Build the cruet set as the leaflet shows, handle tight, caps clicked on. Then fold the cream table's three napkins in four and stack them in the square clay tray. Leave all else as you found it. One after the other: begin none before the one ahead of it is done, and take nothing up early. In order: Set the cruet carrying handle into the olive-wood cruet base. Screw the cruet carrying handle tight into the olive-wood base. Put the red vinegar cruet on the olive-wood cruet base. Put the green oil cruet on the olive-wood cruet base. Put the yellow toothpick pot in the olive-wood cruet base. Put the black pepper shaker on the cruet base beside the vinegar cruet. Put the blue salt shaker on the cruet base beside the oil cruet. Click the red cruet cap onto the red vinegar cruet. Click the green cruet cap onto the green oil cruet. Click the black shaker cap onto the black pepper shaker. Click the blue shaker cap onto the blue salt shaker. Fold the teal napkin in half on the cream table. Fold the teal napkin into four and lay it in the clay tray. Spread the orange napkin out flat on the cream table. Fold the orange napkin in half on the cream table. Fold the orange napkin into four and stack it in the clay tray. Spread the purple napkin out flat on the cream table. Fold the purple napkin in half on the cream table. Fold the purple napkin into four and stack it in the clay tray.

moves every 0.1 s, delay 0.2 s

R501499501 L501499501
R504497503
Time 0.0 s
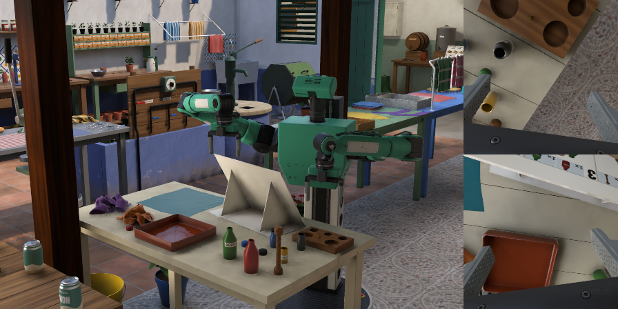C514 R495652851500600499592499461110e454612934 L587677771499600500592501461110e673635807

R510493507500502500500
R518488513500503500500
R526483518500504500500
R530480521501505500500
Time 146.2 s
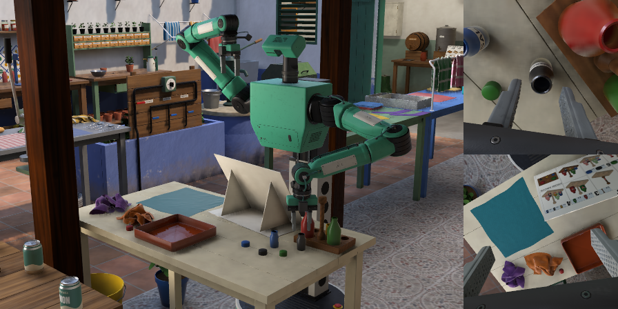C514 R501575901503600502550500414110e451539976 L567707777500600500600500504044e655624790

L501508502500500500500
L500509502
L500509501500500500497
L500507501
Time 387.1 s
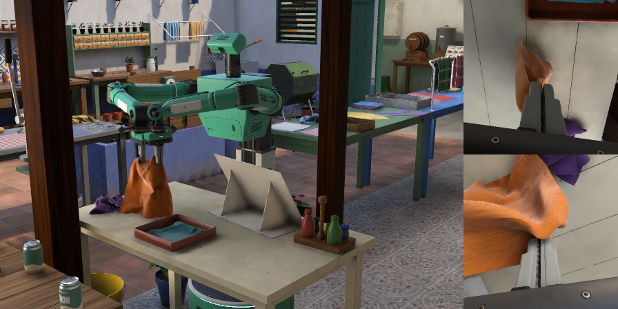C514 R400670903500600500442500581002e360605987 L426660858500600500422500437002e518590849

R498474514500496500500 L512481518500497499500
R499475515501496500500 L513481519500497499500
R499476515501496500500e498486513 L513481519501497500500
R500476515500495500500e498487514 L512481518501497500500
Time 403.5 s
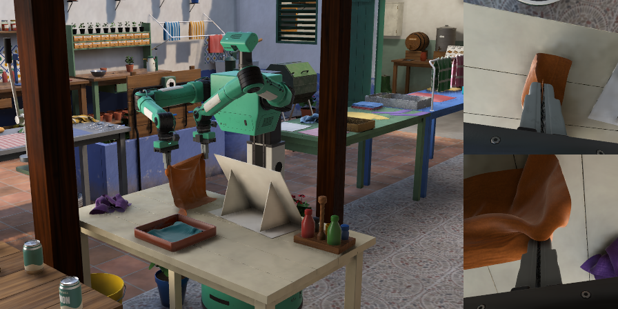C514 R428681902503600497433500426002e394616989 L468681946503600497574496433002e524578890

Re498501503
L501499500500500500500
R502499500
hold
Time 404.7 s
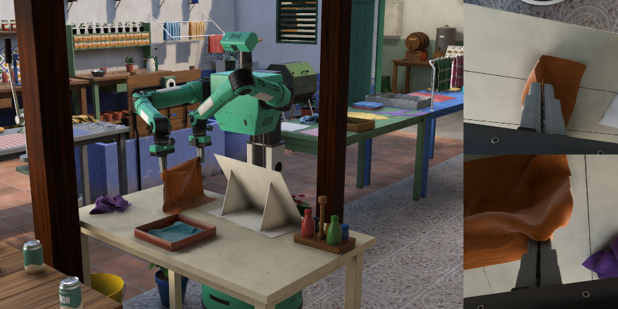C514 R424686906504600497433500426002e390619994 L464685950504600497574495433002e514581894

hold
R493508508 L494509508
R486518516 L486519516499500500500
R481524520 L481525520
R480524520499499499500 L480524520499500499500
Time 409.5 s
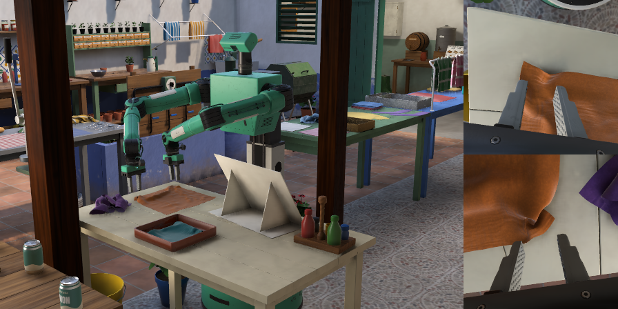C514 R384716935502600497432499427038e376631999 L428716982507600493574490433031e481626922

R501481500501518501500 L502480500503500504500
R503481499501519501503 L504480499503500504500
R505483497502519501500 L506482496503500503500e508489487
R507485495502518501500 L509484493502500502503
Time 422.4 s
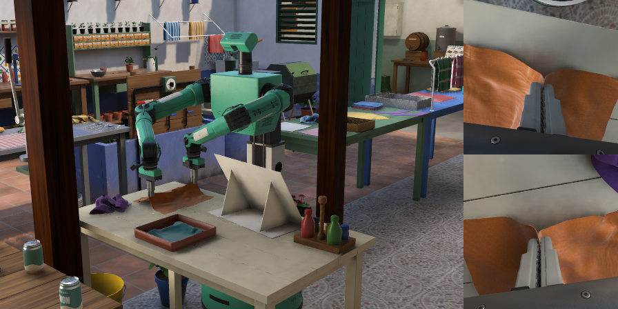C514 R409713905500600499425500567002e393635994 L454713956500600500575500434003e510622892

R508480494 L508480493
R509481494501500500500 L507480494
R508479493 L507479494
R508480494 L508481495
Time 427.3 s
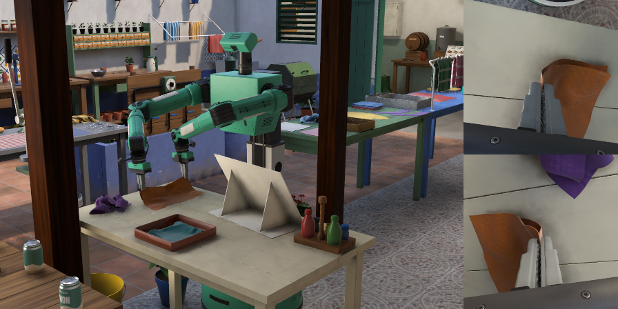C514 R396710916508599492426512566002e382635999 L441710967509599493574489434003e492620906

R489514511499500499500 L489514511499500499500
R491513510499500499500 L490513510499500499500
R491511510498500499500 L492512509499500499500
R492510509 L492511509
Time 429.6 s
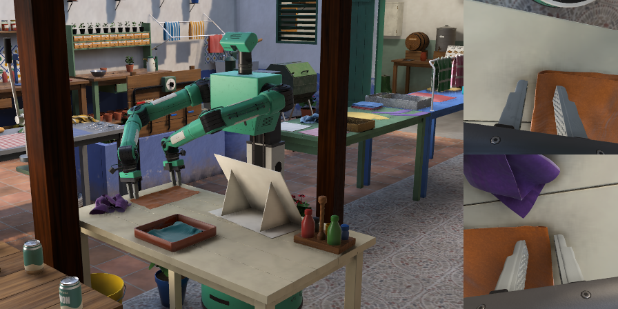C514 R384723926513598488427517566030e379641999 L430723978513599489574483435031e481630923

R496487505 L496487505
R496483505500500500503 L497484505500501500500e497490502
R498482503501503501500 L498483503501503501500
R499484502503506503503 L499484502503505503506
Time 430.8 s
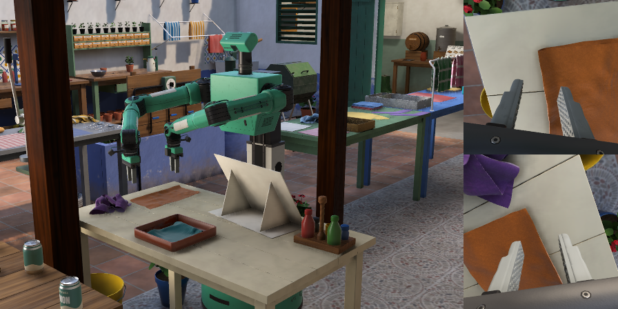C514 R382704932501600500450501587040e376629999 L428704976500600500550500414040e487620912

R507490510501518497500 L512491475500518500500
R508491510501518497500 L512491475500518500500
R509493511501518497500 L512491474500518500500
R510493511501517497500 L510491475500518500500
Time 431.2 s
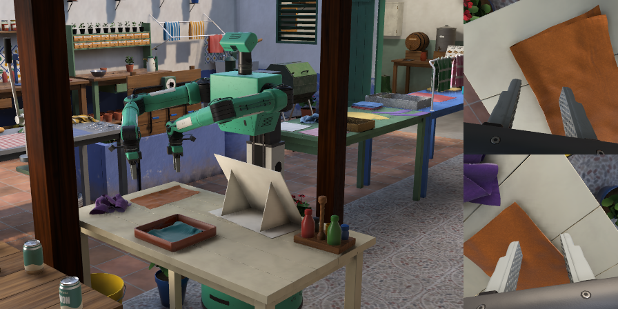C514 R384700935506600500474502597044e374627999 L432700967500600501526501403044e493615905

R510493511501517497500 L508493475500518500500
R511494510501518497500 L505495476500517500503
R513496511500518497500 L503497477500517501500
R515497511500518498500 L500498479501518501500e511498491
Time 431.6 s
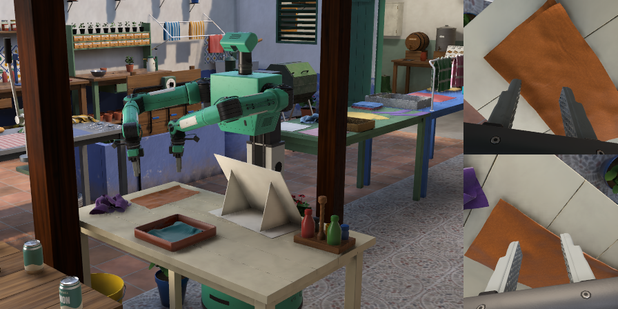C514 R388697940510599499500501600044e373627999 L436697956500600500500500400045e501613898

R517498511499518498500 L498500480501518502500e509499493
R519499511499518497500 L496501480501518502500
R519501511499517497500 L496502480501518502500
R519501511499517497500 L496501480501518502500
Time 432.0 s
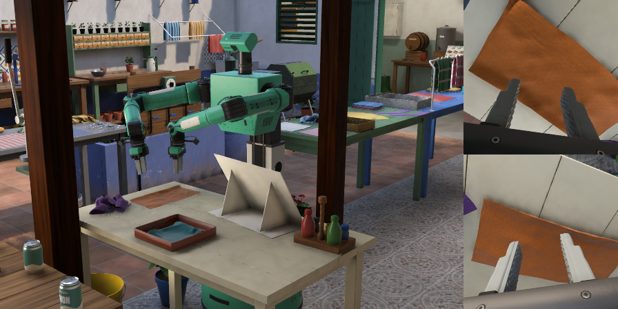C514 R394697945513599495526502597044e372628999 L435697947498600502474501403047e506611894

R519502510499518497500 L496501479500517502500
R519501510499518498500 L496502480500517502500
R518501510500516498500 L496502482501516502500
R516501509500514498500 L496501484501515502500
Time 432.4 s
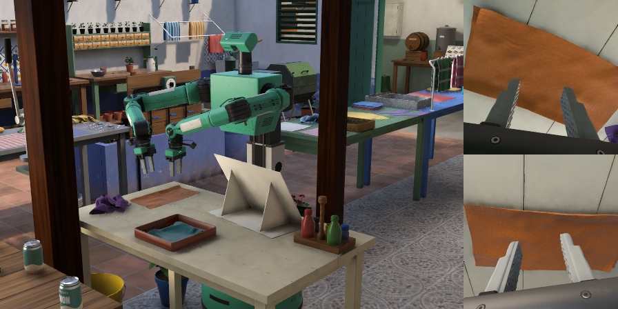C514 R401698949515598490550501587044e371629999 L433698938496600503451501413047e510613891

R512501507499511498500 L497500487500511501500
R509500504499508499500 L499500491500507501500
R505499503 L500500496500504501500
hold
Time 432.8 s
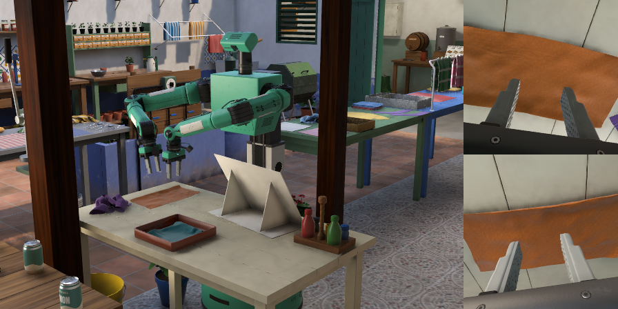C514 R407699952516598486565501576044e371631999 L431698932495600505435501424047e513615889

hold
hold
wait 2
L503499500e498496501
Le500497500
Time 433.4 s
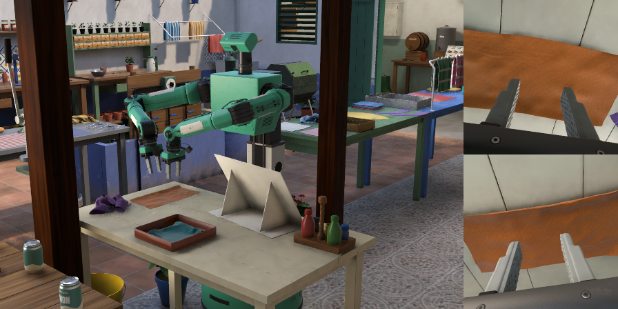C514 R407699953515598486567500574044e371631999 L431699931495600505433500426047e513615889

L502498500
hold
hold
R502506499500500499500 L501505499
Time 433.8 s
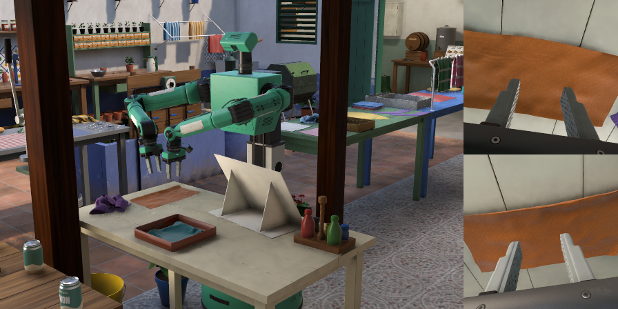C514 R407698953515598486567500575044e371631999 L431699931495600505433500426047e513614889

R504513497 L500513499
R505521495 L500522499
R506526494499500499500 L499528499
R506531494e504514491 L500532498
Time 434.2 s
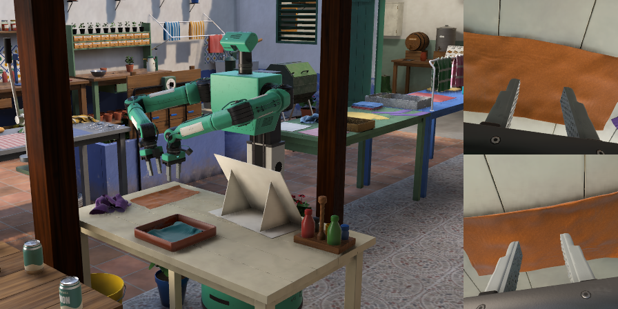C514 R408702952516598486567500575044e371633999 L431702931495600505433500426047e513615889

R505532494498501499500e504513491 L500533499
R505530496e505515493 L500531500
R503528499e505515495 L501528500
R501521501500500500500 L502521500
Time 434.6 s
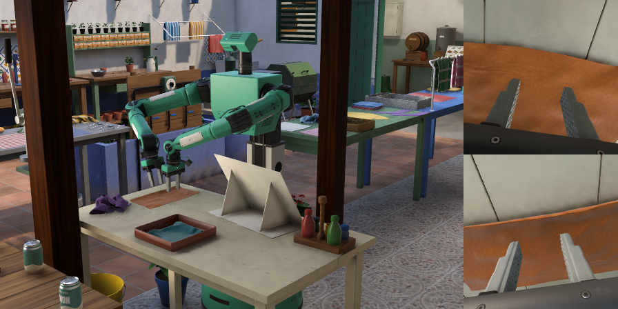C514 R410716949518597484567500574044e373638999 L430716930495600505433500426047e511624891

R501514501 L502514500
R502506500 L501506500
hold
R501499500 L501499500
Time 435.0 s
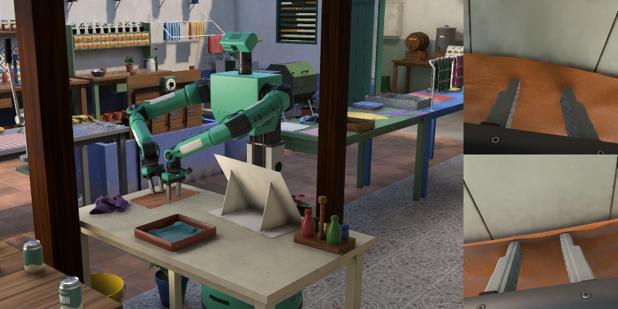C514 R410724949519597484567499574044e374643999 L430724930495600505433500426047e510630893

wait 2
R501500500 L501500500
R502501500 L501501500
R502502500 L501502501
R502502500 L501502501
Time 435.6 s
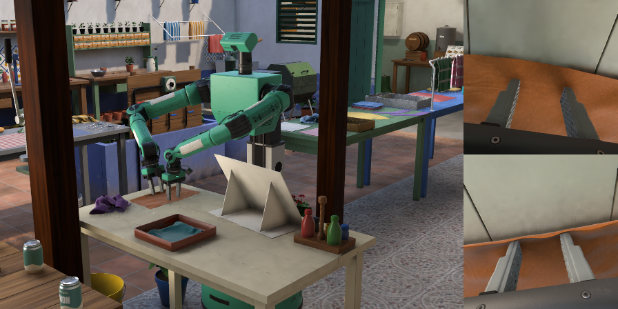C514 R410724949518597484567499574044e374643999 L430725930495600505433500426047e510630893

R502502499 L501502501
R502502499 L501502500
R502502500 L501503500500500500497
R501503500
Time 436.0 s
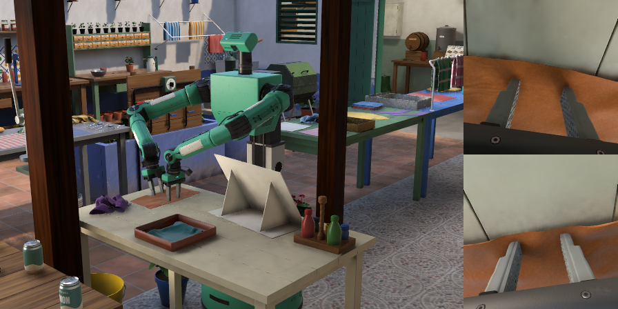C514 R410725949518597484567499574044e375644999 L430726930495600505433500426047e510631893

hold
R502502500500500500490 L502502501501500500490
hold
R501502501
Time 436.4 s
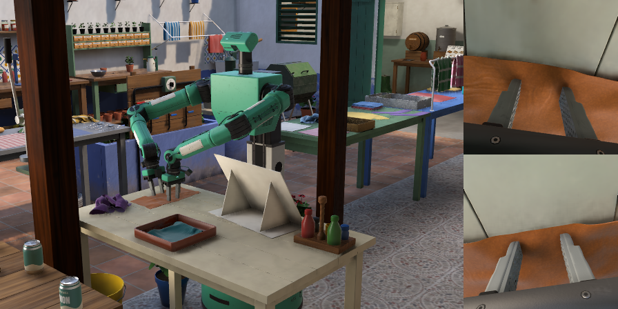C514 R410726949518597484567500574044e375644999 L430726930495600504433500425044e510631893

L502503501500500499500
R502502501501500499490 L502502501500500499490
R501502501501500500490 L502502501500500500490
R501503501501500500497 L502502500500500500497
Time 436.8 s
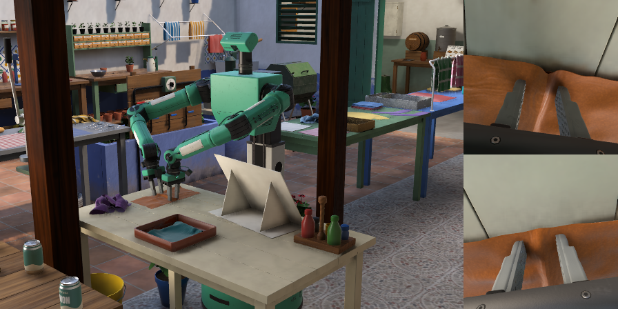C514 R410726949518597483567501574035e375644999 L430726930495600504433500425035e510631893

hold
hold
R502502502
R502502502500500500490 L502503500501500500490
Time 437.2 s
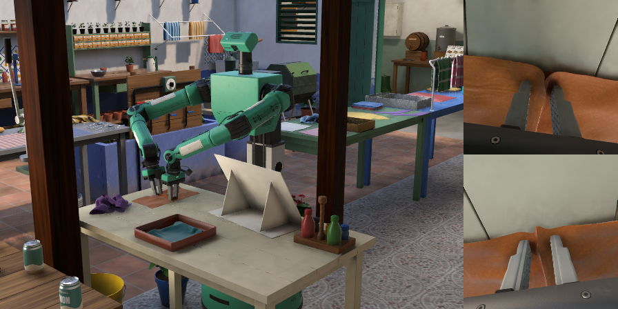C514 R410726949518597484567500574023e375644999 L430726930495600504433500426023e510631894

hold
R501502501501500500497 L502502500500500500497
R501503501
R501503501500500500494 L502502500500500500494
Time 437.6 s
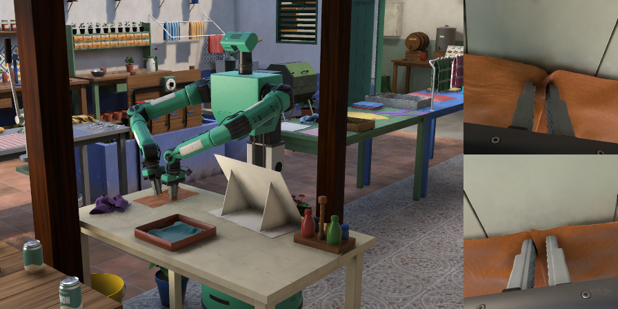C514 R411726949518597483567500574012e375644999 L430726930495600505433500426012e510631893

R501502501500500500494 L502502500500500500494
hold
hold
R501503501
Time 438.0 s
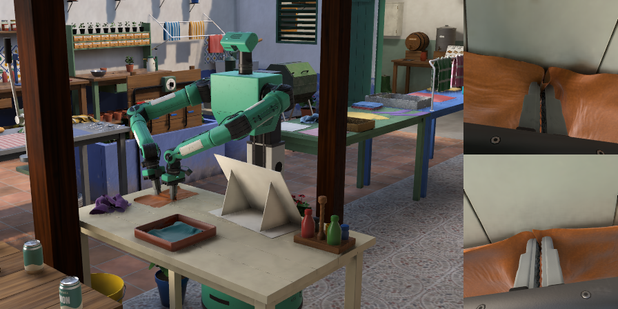C514 R410726949518597484567500574004e375644999 L430726930495600504433500426004e510631894

L502503500
hold
R501502501
hold
L502502499
R501503501
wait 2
R501502501
L502503500
hold
R501503501
hold
L502502500
hold
R501502501
L502503499
hold
R501503501
L502502500
hold
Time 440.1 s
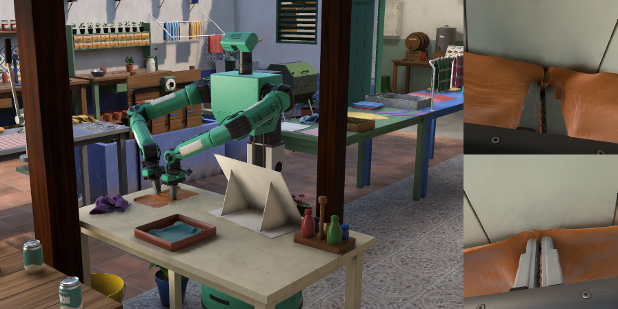C514 R411726949518597484567500574004e375644999 L430726930495600504433500426003e510631893

hold
R501502501 L502503500
hold
hold
R501503501
L502502499
hold
hold
R501502501 L502503500
hold
hold
R501503501
L502502500
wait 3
R501502501 L502503500
hold
hold
R501503500
L502502499
hold
R501502501
L501503500
hold
R501503501 L502502500
hold
hold
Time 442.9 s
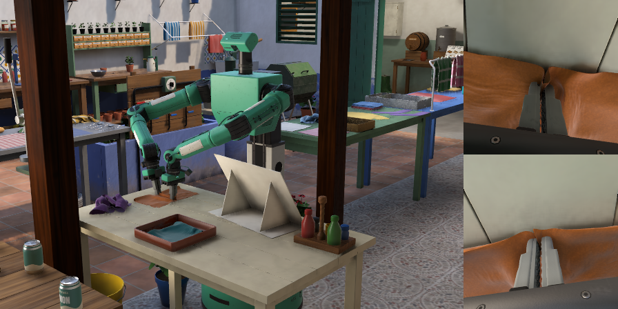C514 R411726949518597484567500574004e375644999 L430726930495600504433500426003e510631894

R501501501 L502501500
R501500501 L502499500
R501498501 L502497500
R501495501 L502495500
R501491500 L502491500
R501487500 L501488500
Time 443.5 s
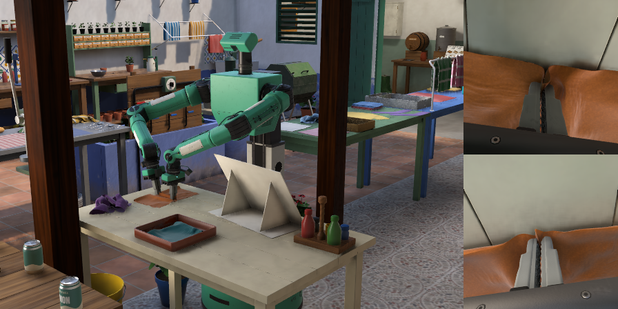C514 R410725949518597484567500574003e375644999 L430725930495600505433500426003e510631893

R501486500 L501486500
R501485500 L501485500
R501484500 L502483500
R501483500 L502483499
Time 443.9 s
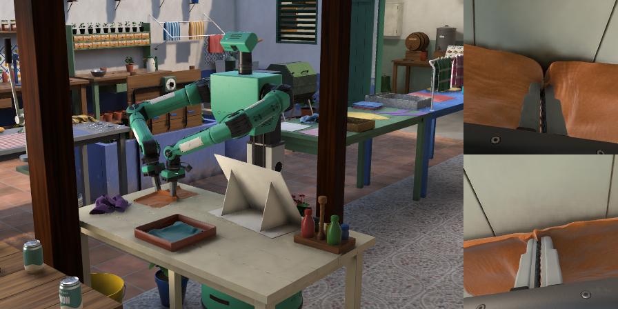C514 R410721949518597484567500574003e374642999 L430720930495600505433500426003e511629892

R501488500 L501489499
hold
hold
hold
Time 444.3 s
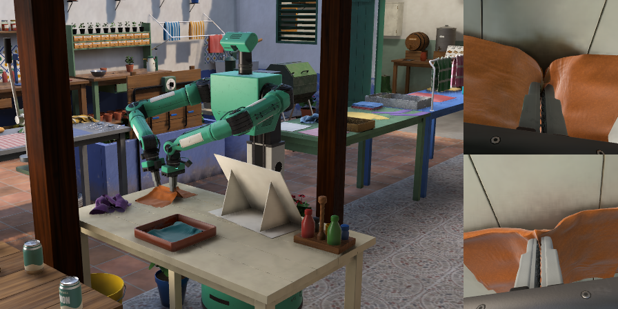C514 R410715949518597484567500574003e373640999 L430715930495600504433500426003e512626891

L502499501
hold
R502496501 L501496500
R502491501 L501491500
R501483500 L501483500e501490498
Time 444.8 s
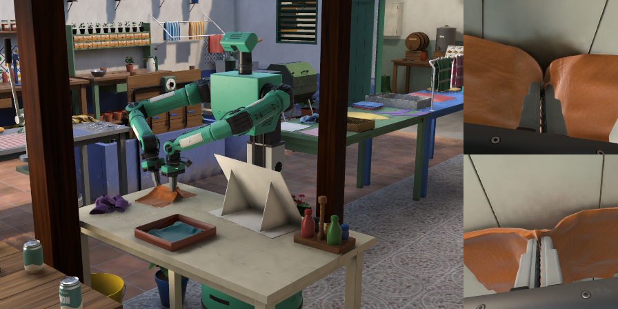C514 R410715949518597484567500574003e373640999 L430715930495600505433500426003e512626891

R501476500 L502476500e502486497
R500470500 L501471499e502484497
R501468500 L501469500e502482497
R501468500e497487498 L501467500
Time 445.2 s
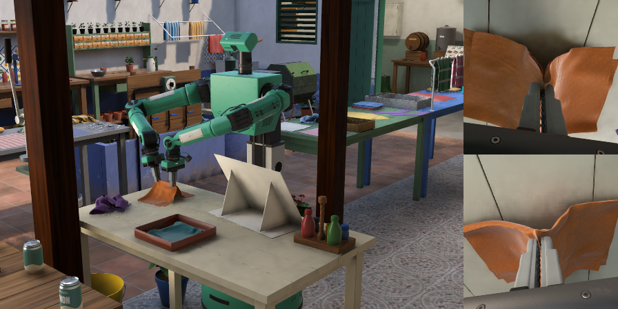C514 R410708949518597484567500574003e373637999 L430708930495600504433500426003e512622890

R501467500e497485499 L502467500
R501466500e497484500 L501467500
R502468500 L501468500
R501468500 L501468500
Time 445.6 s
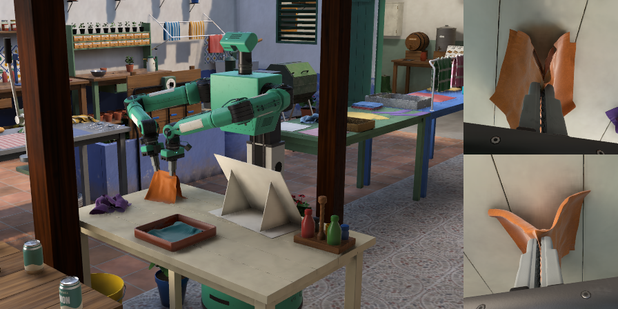C514 R410694949518597484567500574003e371631999 L430694930495600504433500426003e513613889

R501467500 L501468500
R501467500 L501468500
R501467500 L502467500
R502469500 L502469500
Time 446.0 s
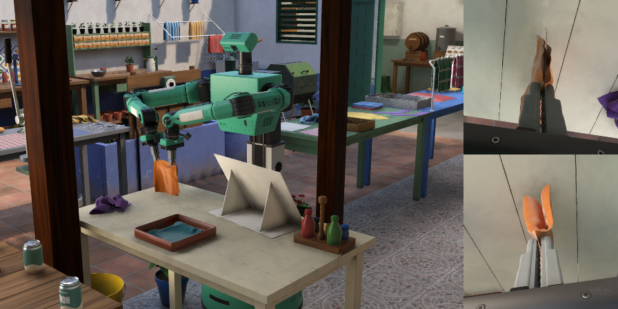C514 R410681949518597484567500574003e370626999 L430681930495600505433500426003e515607888

R502471500 L502471500e501485501
R502477500 L501477500e501487501
R501482499 L501482500
R501490500 L501490500
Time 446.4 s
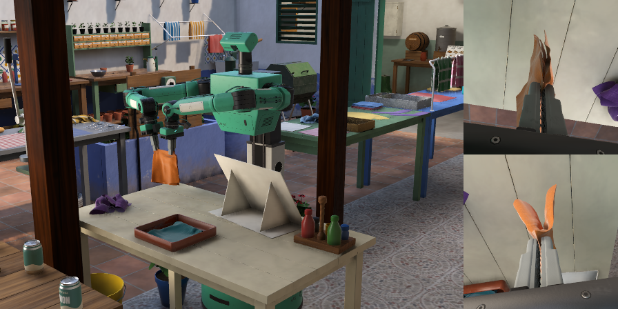C514 R410669949518597484567500574003e369620999 L430669930495600505433500426003e516600888

R501495500
L502498500
L502499500
hold
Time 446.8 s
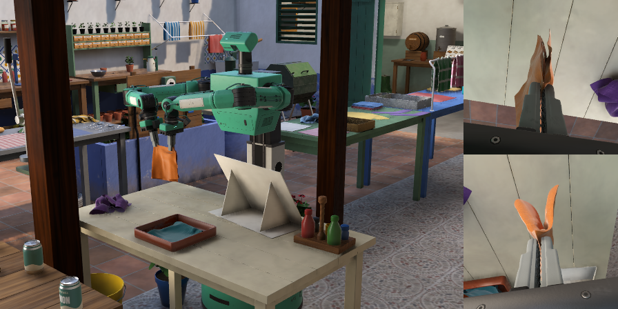C514 R410665949518597484567500574003e369618999 L430665930495600505433500426003e517597888

hold
hold
hold
hold
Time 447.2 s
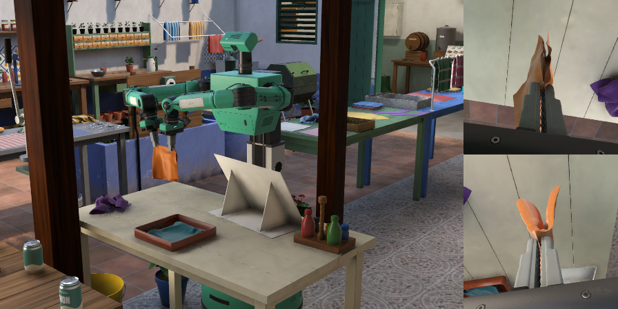C514 R410665949518597484567500574003e369618999 L430665930495600505433500426003e517597888

hold
hold
hold
hold
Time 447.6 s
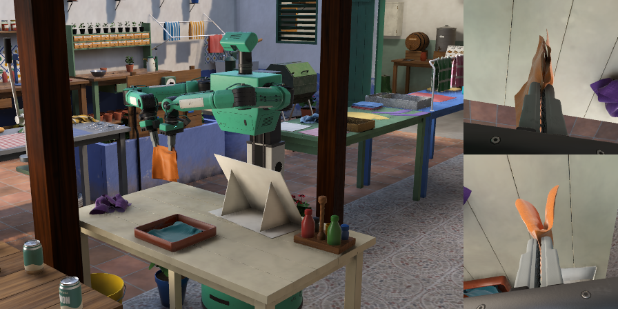C514 R410665949518597484567500574003e369618999 L430665930495600505433500426003e517597888

hold
hold
hold
hold
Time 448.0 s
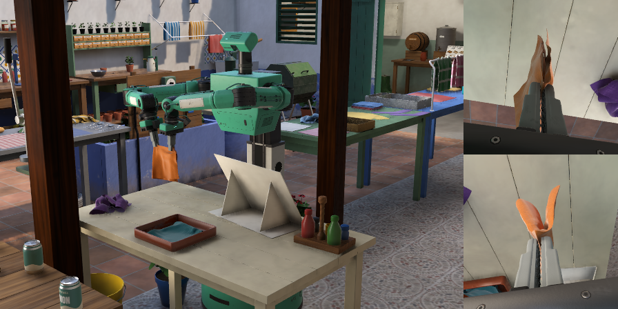C514 R410665949518597484567500574003e369618999 L430665930495600505433500426003e517598888

hold
hold
B501502500
B504508500
B510517500
